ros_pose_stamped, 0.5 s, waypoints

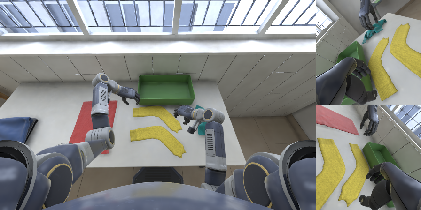R 406 -137 931, 5 5 -100, 71 70 7, 47, tips 15 16 124, 21 77 125, 4 78 126, -13 78 122, -28 80 109. L 524 170 931, 1 -7 -100, -8 99 -7, 47, tips 15 -16 124, 21 -78 125, 4 -78 125, -13 -78 122, -28 -80 109. Base. Head 0 58. Camera 103 0 1581, 53 0 -85, 0 -100 0
right_pose: {position: {x: 0.4056, y: -0.1374, z: 0.9309}, orientation: {x: 0.385, y: 0.922, z: 0.031, w: 0.012}}
right_gripper: {position: 0.0474}
right_thumb: {thumb_x: 0.0153, thumb_y: 0.0155, thumb_z: 0.1240}
right_index: {index_x: 0.0209, index_y: 0.0774, index_z: 0.1254}
right_middle: {middle_x: 0.0039, middle_y: 0.0784, middle_z: 0.1257}
right_ring: {ring_x: -0.0129, ring_y: 0.0779, ring_z: 0.1217}
right_little: {little_x: -0.0279, little_y: 0.0801, little_z: 0.1094}
left_pose: {position: {x: 0.5244, y: 0.1695, z: 0.9307}, orientation: {x: -0.040, y: 0.999, z: -0.034, w: 0.002}}
left_gripper: {position: 0.0467}
left_thumb: {thumb_x: 0.0154, thumb_y: -0.0161, thumb_z: 0.1242}
left_index: {index_x: 0.0210, index_y: -0.0776, index_z: 0.1253}
left_middle: {middle_x: 0.0039, middle_y: -0.0778, middle_z: 0.1252}
left_ring: {ring_x: -0.0127, ring_y: -0.0784, ring_z: 0.1218}
left_little: {little_x: -0.0280, little_y: -0.0802, little_z: 0.1093}
base: {forward: 0.0000, left: 0.0000, turn_left: 0.000}
head: {pan: 0.000, tilt: 1.011}

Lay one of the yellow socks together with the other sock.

right_pose: {position: {x: 0.4049, y: -0.1384, z: 0.8268}, orientation: {x: 0.385, y: 0.922, z: 0.034, w: 0.014}}
right_gripper: {position: 0.0469}
right_thumb: {thumb_x: 0.0153, thumb_y: 0.0156, thumb_z: 0.1240}
right_index: {index_x: 0.0209, index_y: 0.0775, index_z: 0.1254}
right_little: {little_x: -0.0278, little_y: 0.0802, little_z: 0.1094}
left_pose: {position: {x: 0.5243, y: 0.1684, z: 0.8261}, orientation: {x: -0.039, y: 0.998, z: -0.039, w: 0.001}}
left_gripper: {position: 0.0468}
left_thumb: {thumb_x: 0.0155, thumb_y: -0.0158, thumb_z: 0.1243}
left_index: {index_x: 0.0210, index_y: -0.0771, index_z: 0.1255}
left_middle: {middle_x: 0.0039, middle_y: -0.0773, middle_z: 0.1255}
left_ring: {ring_x: -0.0127, ring_y: -0.0782, ring_z: 0.1218}
left_little: {little_x: -0.0279, little_y: -0.0800, little_z: 0.1093}
